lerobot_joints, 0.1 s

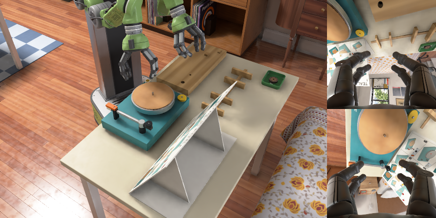R joints -2 9 63 55 124 131 85, 643 -213 216, 40 -12 -91, 65 74 19, 80, tips 18 -48 147, 18 48 147, -18 48 147, -18 -48 147. L joints -25 9 45 79 116 126 70, 621 41 216, 59 9 -81, -15 99 0, 50, tips 18 33 146, 18 -33 146, -18 -33 146, -18 33 147. Torso joints 626. Base. Camera 1499 -617 936, -62 37 -69, 52 86 -1
{"right_j1.pos": -2.0, "right_j2.pos": 8.8, "right_j3.pos": 63.3, "right_j4.pos": 55.4, "right_j5.pos": 124.4, "right_j6.pos": 130.8, "right_j7.pos": 84.5, "right_grip.pos": 63, "right_thumb_x.pos": 18.4, "right_thumb_y.pos": -47.7, "right_thumb_z.pos": 146.5, "right_index_x.pos": 18.4, "right_index_y.pos": 47.9, "right_index_z.pos": 146.8, "right_middle_x.pos": -18.4, "right_middle_y.pos": 47.7, "right_middle_z.pos": 146.6, "right_ring_x.pos": -18.4, "right_ring_y.pos": -47.6, "right_ring_z.pos": 146.6, "left_j1.pos": -24.6, "left_j2.pos": 8.9, "left_j3.pos": 45.2, "left_j4.pos": 79.2, "left_j5.pos": 116.2, "left_j6.pos": 126.0, "left_j7.pos": 69.6, "left_grip.pos": 39, "left_thumb_x.pos": 18.2, "left_thumb_y.pos": 32.6, "left_thumb_z.pos": 146.3, "left_index_x.pos": 18.4, "left_index_y.pos": -33.2, "left_index_z.pos": 146.4, "left_middle_x.pos": -18.4, "left_middle_y.pos": -33.2, "left_middle_z.pos": 146.4, "left_ring_x.pos": -18.4, "left_ring_y.pos": 33.2, "left_ring_z.pos": 146.6, "t1.pos": 626.2, "forward.pos": 0.0, "left.pos": 0.0, "turn_left.pos": 0.0}

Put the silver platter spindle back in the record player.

{"done": true}
